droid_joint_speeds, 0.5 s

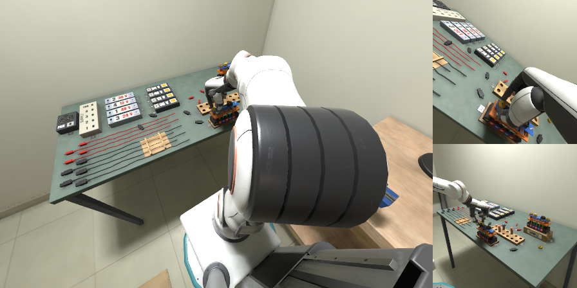R joints 36 -13 124 25 47 -72, 498 -187 116, 8 0 -100, 100 1 8, 13, tips 21 42 176, 22 89 178, 9 63 99, -14 59 88, -31 58 79. Torso joints 351. Base. Camera 3 116 589, 50 -32 -80, -54 -84 0

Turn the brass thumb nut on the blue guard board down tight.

[0.00, 0.00, 0.00, 0.00, 0.00, 0.00, 1.00, -0.032, 0.024, -0.002, 0.033, -0.023, -0.002, 0.000, 0.000, 0.000, 0.000, 0.000, 0.000, 0.000, 0.000, 0.000, 0.000, 0.000, 0.000, 0.000]
